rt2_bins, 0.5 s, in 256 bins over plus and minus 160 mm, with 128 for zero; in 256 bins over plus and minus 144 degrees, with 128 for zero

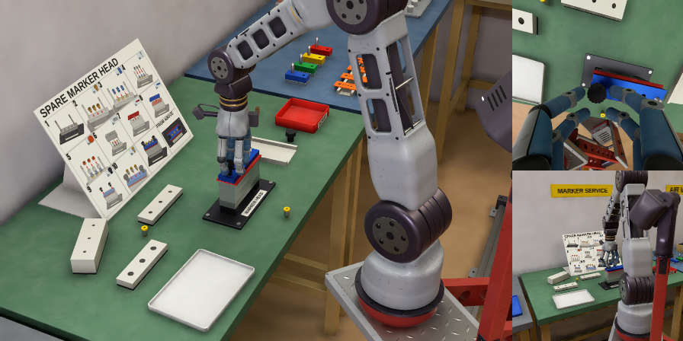R 481 -395 146, -1 0 -100, -57 -82 0, 33, tips 18 -25 146, 18 24 147, -18 20 146, -18 -20 146. Base. Camera 1003 909 1078, -33 -76 -56, -91 41 0

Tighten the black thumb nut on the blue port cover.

0 129 113 129 128 128 185 191 128 128 128 128 128 128 128 129 128 128 127 128 128 128 128
